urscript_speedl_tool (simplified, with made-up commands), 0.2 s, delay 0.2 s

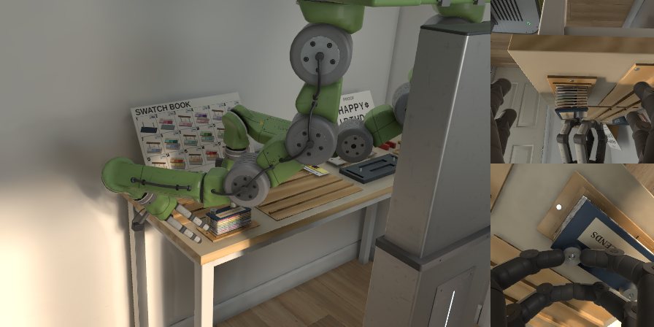R -16 661 1263, -7 100 2, -23 1 -97, 13, tips 19 -14 130, 18 15 131, -18 5 129, -18 -5 129. L -127 652 1135, 57 70 43, -60 0 80, 126, tips 18 72 147, 18 -72 147, -18 -71 147, -18 71 147. Base. Camera 711, 2 39 92, 100 -4 0

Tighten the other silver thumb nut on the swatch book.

right: speedl(in_tool([-0.002, 0.020, 0.000, -0.09, -0.04, -1.05]), a=5)
right: rq_move(255)
right: set_thumb([0.000, 0.000, 0.000])
right: set_index([0.000, 0.000, 0.000])
right: set_middle([0.000, 0.000, 0.000])
right: set_ring([0.000, 0.000, 0.000])
left: speedl(in_tool([0.000, 0.000, 0.000, 0.00, 0.00, 0.00]), a=5)
left: rq_move(0)
left: set_thumb([0.000, 0.000, 0.000])
left: set_index([0.000, 0.000, 0.000])
left: set_middle([0.000, 0.000, 0.000])
left: set_ring([0.000, 0.000, 0.000])
set_base([0.000, 0.000, 0.00])
